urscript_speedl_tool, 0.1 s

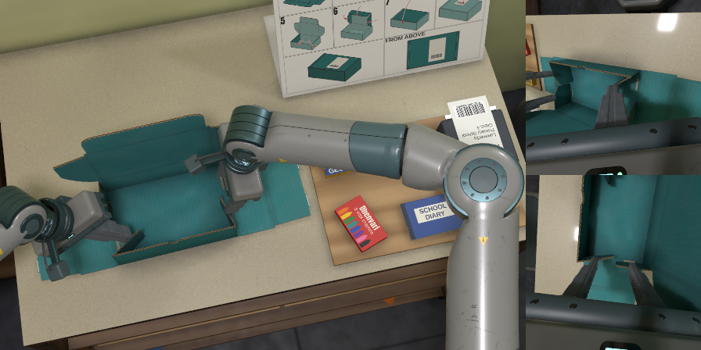R -61 1248 389, -18 98 -4, -22 -1 97, 60. L -246 1243 307, 44 89 11, -79 44 -42, 0. Base. Camera 1324, 0 95 32, 100 0 0

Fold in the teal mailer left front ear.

speedl(in_tool([0.000, 0.000, 0.000, 0.00, 0.00, 0.00]), a=5) # right
rq_move(133) # right
speedl(in_tool([-0.055, 0.055, -0.099, -0.14, -0.19, -1.86]), a=5) # left
rq_move(255) # left
set_base([0.000, 0.000, 0.00])
